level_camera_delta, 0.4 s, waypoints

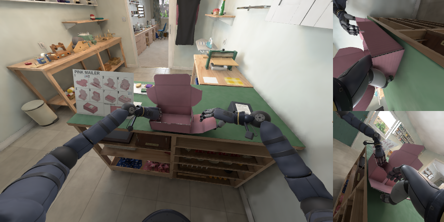R 219 454 403, -44 87 24, -76 -50 42, 54, tips 15 12 124, 21 81 125, 4 81 125, -13 82 122, -28 84 109. L -69 523 534, 13 67 73, -97 -7 25, 4, tips 15 -37 123, 21 -56 125, 4 -55 123, -12 -52 120, -28 -57 109. Base. Head 2 42. Camera 548, 0 67 74, 100 0 0

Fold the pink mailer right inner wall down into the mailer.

R425454518492494486499t500502500i500500500m500499500r500499500 L500508499501500502496t503467483i499516493m500503498r501504498l500500500 B500500500 E499500
